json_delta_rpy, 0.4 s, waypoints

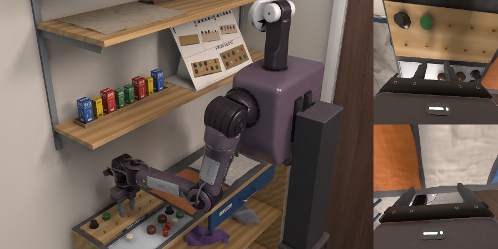R 392 -264 922, 0 0 -100, 0 -100 0, 110. L 498 261 900, 0 0 -100, 0 -100 0, 43. Base. Camera -575 1154 1966, 58 -68 -45, -76 -64 -1

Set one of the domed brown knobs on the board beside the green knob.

{"right": {"position": {"x": 0.2, "y": -0.1, "z": 0.0}}, "left": {"position": {"x": -88.2, "y": -31.0, "z": -11.9}, "rotation": {"roll": 0.0, "pitch": 0.1, "yaw": 0.0}, "grip": 0.42}}
